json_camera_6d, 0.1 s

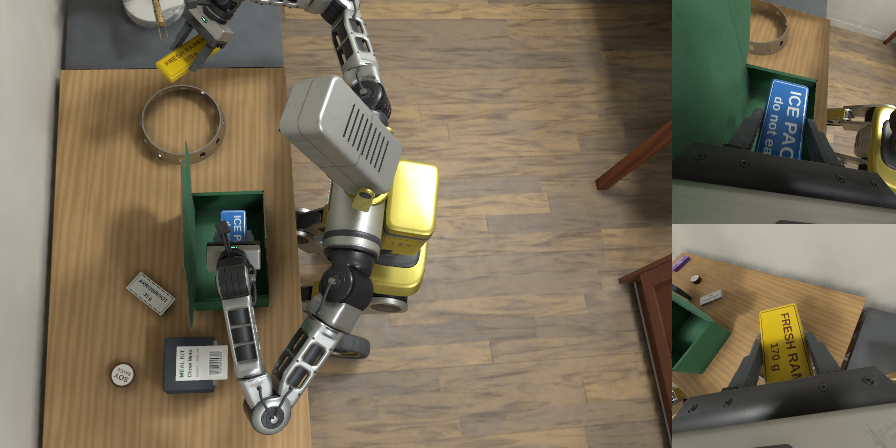R -356 -395 1596, -63 67 39, -67 -72 16, 58. L -230 28 1517, -14 -41 90, 99 -3 14, 58. Base. Camera 1650, 12 -32 -94
{"right": {"position": [-0.356, -0.395, 1.596], "rotation": [-0.391, 0.158, -0.907, -0.672, -0.722, 0.164], "gripper": 0.058}, "left": {"position": [-0.230, 0.028, 1.517], "rotation": [0.031, -0.913, -0.406, 0.990, -0.027, 0.137], "gripper": 0.058}, "base": [0.000, 0.000, 0.000]}

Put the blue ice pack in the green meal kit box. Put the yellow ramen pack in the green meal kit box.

{"right": {"position": [-0.356, -0.395, 1.596], "rotation": [-0.391, 0.158, -0.907, -0.672, -0.722, 0.164], "gripper": 0.056}, "left": {"position": [-0.244, 0.022, 1.547], "rotation": [0.025, -0.911, -0.412, 0.989, -0.037, 0.142], "gripper": 0.056}, "base": [0.000, 0.000, 0.000]}
